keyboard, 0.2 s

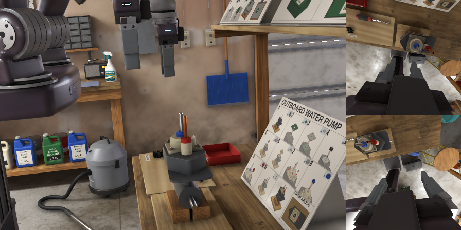R -89 75 815, 0 100 1, 14 1 -99, 94. L -23 134 1079, -1 100 1, 14 1 -99, 42. Base. Camera 533, -2 23 97, 100 7 0

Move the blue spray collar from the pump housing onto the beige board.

R> a12 s10 q1 j1 L> d17 f20 s31
